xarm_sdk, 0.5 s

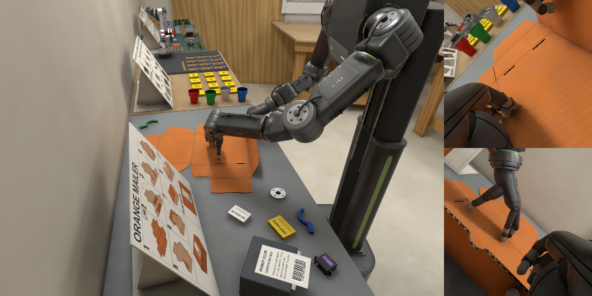R 392 -51 851, 29 4 -96, 95 14 29, 10, tips 14 24 90, 15 56 92, 6 37 62, -8 34 55, -18 33 50. L 525 47 814, 2 -1 -100, -12 99 -1, 81, tips 13 10 103, 18 -89 104, 3 -90 105, -11 -90 102, -24 -88 86. Base. Camera 496 975 1463, 1 -82 -57, -100 -1 -1
right.set_servo_cartesian([392.1, -50.8, 851.0, 163.1, -0.1, 98.2])
right.set_gripper_position(107)
right.move_thumb(14.4, 23.5, 90.2)
right.move_index(14.8, 55.7, 91.7)
right.move_middle(5.5, 36.8, 62.0)
right.move_ring(-8.4, 34.0, 55.3)
right.move_little(-17.9, 32.6, 50.0)
left.set_servo_cartesian([524.7, 46.5, 814.0, -179.5, 0.8, -173.3])
left.set_gripper_position(850)
left.move_thumb(13.0, 10.4, 103.3)
left.move_index(17.7, -89.3, 104.2)
left.move_middle(3.4, -89.8, 105.3)
left.move_ring(-10.5, -89.9, 102.2)
left.move_little(-23.7, -87.9, 85.7)
base.move(0.0, 0.0, 0.0)

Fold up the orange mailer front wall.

right.set_servo_cartesian([443.7, -40.8, 861.5, 160.4, -0.1, 107.0])
right.set_gripper_position(242)
right.move_thumb(13.0, 12.6, 90.9)
right.move_index(13.4, 63.7, 91.8)
right.move_middle(5.5, 37.0, 61.8)
right.move_ring(-8.4, 34.2, 54.7)
right.move_little(-17.3, 32.5, 49.9)
left.set_servo_cartesian([524.1, 47.3, 802.3, -182.3, 0.2, -173.3])
left.move_thumb(13.7, 10.6, 103.0)
left.move_index(17.7, -89.1, 104.2)
left.move_middle(0.5, -90.8, 106.4)
left.move_ring(-10.5, -90.1, 102.1)
base.move(0.2, 0.0, 0.0)
